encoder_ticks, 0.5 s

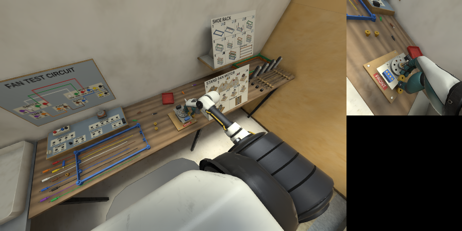R joints -4 39 103 49 -61 -17, 423 -374 896, -1 0 -100, 92 39 -1, 18, tips 16 30 124, 23 64 125, 5 64 125, -9 42 56, -22 41 51. Torso joints 459. Base. Head -29 55. Camera 54 -38 1553, 50 -28 -82, -49 -87 0
1999,2495,3220,2610,1358,1860,18,16,30,124,23,64,125,5,64,125,-9,42,56,-22,41,51,459,0,0,2048,1717,2672

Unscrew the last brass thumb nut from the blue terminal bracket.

2020,2252,3239,1994,1219,2504,20,16,31,124,23,63,125,6,66,125,-10,42,56,-21,41,50,459,0,0,2048,1717,2672
